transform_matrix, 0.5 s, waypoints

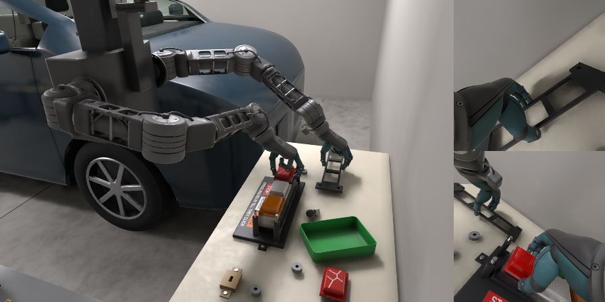R 571 65 949, 4 0 -100, 100 0 4, 52, tips 14 11 124, 24 78 125, 7 78 125, -10 42 56. L 708 279 887, 0 3 -100, -100 0 0, 53, tips 15 -12 125, 23 -80 126, 6 -80 126, -10 -43 56. Base. Camera 770 -866 1517, -36 82 -45, 93 37 -6
right matrix: -0.001 0.999 0.042 0.571 1.000 0.001 -0.001 0.065 -0.001 0.042 -0.999 0.949; gripper: 0.052; thumb: 0.014 0.011 0.124; index: 0.024 0.078 0.125; middle: 0.007 0.078 0.125; ring: -0.010 0.042 0.056
left matrix: -0.002 -1.000 0.005 0.708 -1.000 0.002 0.031 0.279 -0.031 -0.004 -1.000 0.887; gripper: 0.053; thumb: 0.015 -0.012 0.125; index: 0.023 -0.080 0.126; middle: 0.006 -0.080 0.126; ring: -0.010 -0.043 0.056
base: 0.000 0.000 0.000

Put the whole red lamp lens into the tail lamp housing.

right matrix: -0.001 0.999 0.042 0.573 1.000 0.001 -0.001 0.063 -0.001 0.042 -0.999 0.940; gripper: 0.038; thumb: 0.018 0.049 0.116; index: 0.022 0.061 0.122; middle: 0.006 0.061 0.121
left matrix: -0.002 -1.000 -0.001 0.708 -0.999 0.002 0.037 0.279 -0.037 0.001 -0.999 0.887; gripper: 0.037; thumb: 0.016 -0.028 0.123; index: 0.023 -0.072 0.124; middle: 0.006 -0.070 0.123
base: -0.001 0.000 0.000
